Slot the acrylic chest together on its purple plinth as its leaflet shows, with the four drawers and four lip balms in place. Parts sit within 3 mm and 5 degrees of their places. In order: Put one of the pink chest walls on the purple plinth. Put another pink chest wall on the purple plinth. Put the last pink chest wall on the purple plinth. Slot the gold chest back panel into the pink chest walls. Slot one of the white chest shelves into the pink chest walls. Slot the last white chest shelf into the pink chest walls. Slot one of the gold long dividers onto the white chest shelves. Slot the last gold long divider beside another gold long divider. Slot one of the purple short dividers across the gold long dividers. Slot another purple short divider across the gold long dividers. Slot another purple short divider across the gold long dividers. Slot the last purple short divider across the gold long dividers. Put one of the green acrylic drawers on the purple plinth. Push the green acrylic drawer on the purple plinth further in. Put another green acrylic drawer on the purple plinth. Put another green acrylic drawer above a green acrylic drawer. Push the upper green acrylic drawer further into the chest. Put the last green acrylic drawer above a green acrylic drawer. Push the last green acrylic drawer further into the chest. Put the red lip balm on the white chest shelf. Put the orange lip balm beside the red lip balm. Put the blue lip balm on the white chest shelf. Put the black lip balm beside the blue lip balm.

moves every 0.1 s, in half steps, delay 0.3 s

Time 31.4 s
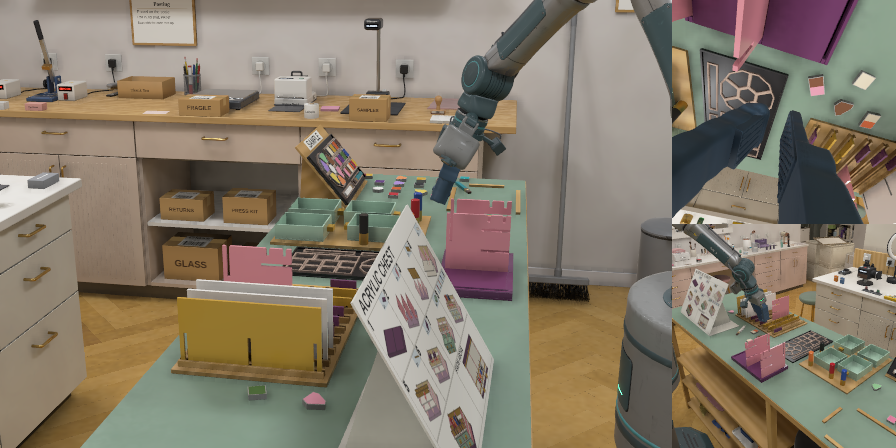C517 R542621667468594507480500402015e616502607

R401494448
R399494447
R399496447
R399496447
R401494448
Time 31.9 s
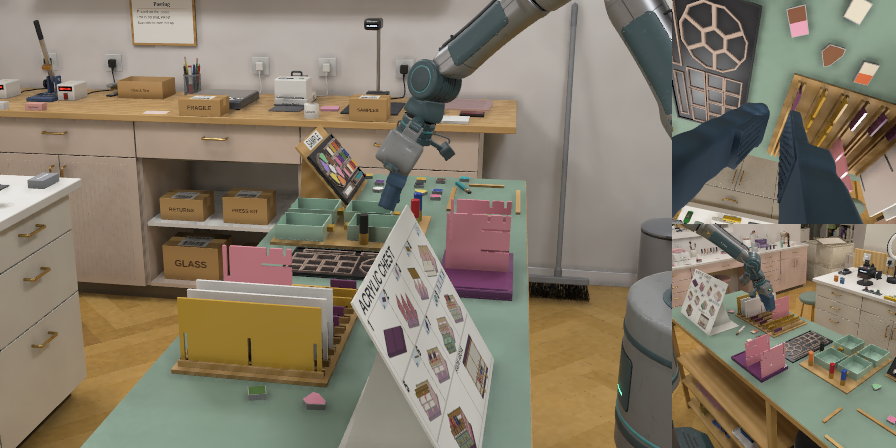C517 R516620654468594507480500402015e603507603

R401494446
R401494446
R401496448
R399494447
R401496448
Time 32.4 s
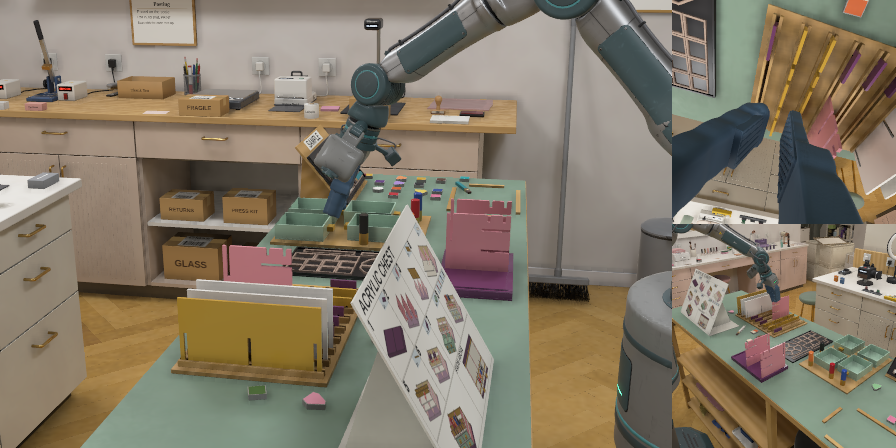C517 R490620641468594507480500402015e589515599

R402496449
R415508455
R431520463
R458530478501500503500
R482532491
